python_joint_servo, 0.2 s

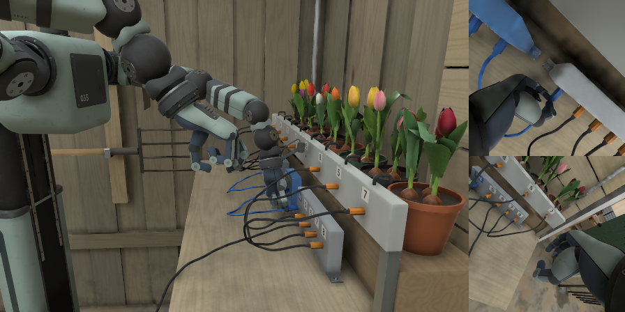R joints 140 62 41 118 53 11 -40, 495 -310 1039, 2 1 -100, 100 0 2, 13, tips 14 22 90, 14 57 92, 6 37 62, -8 33 55. L joints 81 3 71 43 48 -14 56, 622 -11 846, 24 -81 -53, -1 -55 84, 0, tips 13 -31 91, 15 -46 93, 6 -37 56, -8 -34 50. Torso joints 775. Base. Camera 571 -791 1198, -10 96 -26, 99 10 -1
right.servo_j([2.438, 1.083, 0.722, 2.053, 0.922, 0.200, -0.706])
right.gripper.move(0.013)
right.move_thumb(0.014, 0.022, 0.090)
right.move_index(0.014, 0.057, 0.092)
right.move_middle(0.006, 0.037, 0.062)
right.move_ring(-0.008, 0.033, 0.055)
left.servo_j([1.420, 0.055, 1.240, 0.743, 0.843, -0.236, 0.986])
left.gripper.move(0.000)
left.move_thumb(0.013, -0.031, 0.091)
left.move_index(0.015, -0.046, 0.093)
left.move_middle(0.006, -0.037, 0.056)
left.move_ring(-0.008, -0.034, 0.050)
torso.move(0.775)
base.move(0.000, 0.000, 0.000)

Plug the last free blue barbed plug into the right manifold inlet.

right.servo_j([2.429, 1.074, 0.722, 2.043, 0.915, 0.197, -0.707])
right.move_thumb(0.015, 0.021, 0.091)
right.move_index(0.015, 0.058, 0.091)
left.servo_j([1.423, 0.024, 1.218, 0.654, 0.828, -0.275, 0.967])
left.move_thumb(0.017, -0.048, 0.080)
left.move_index(0.019, -0.027, 0.078)
left.move_middle(0.006, -0.037, 0.055)
left.move_ring(-0.008, -0.035, 0.049)
